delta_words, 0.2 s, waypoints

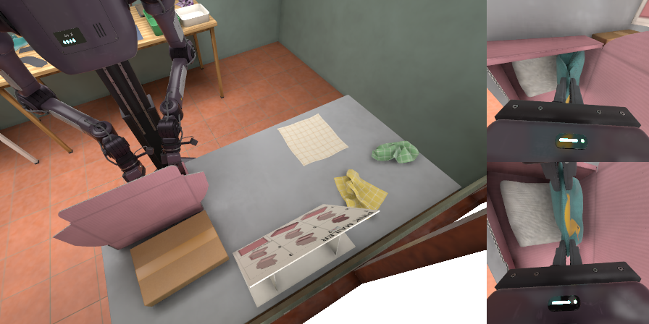R -396 770 398, 35 85 -40, 39 -52 -76, 7. L -302 768 447, -1 82 -57, 39 -52 -76, 7. Base. Camera 885, -4 83 56, 100 4 0

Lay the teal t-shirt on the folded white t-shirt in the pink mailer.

R left 10 down 20 away 20 tipaway 0 close 1 L left 10 down 20 away 15 tipaway 0 close 1 B500500500
